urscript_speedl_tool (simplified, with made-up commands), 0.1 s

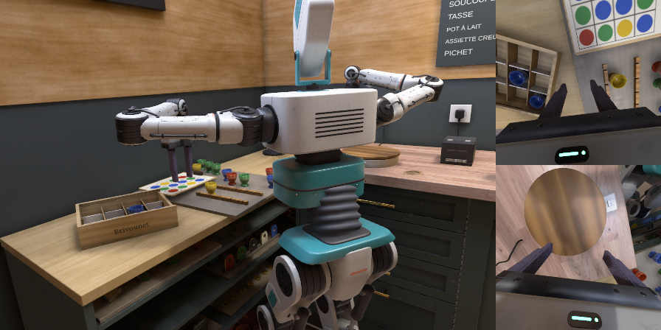R 449 245 1442, 0 100 0, -92 0 -39, 128. L -264 334 1181, -1 100 0, 61 0 80, 59. Base. Camera 457, -1 25 97, 100 5 0

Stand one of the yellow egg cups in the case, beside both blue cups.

right: speedl(in_tool([0.000, 0.000, 0.000, 0.00, 0.00, 0.00]), a=5)
right: rq_move(0)
left: speedl(in_tool([-0.028, 0.239, 0.016, 0.00, 0.04, 0.50]), a=5)
left: rq_move(138)
set_base([0.000, 0.000, 0.00])
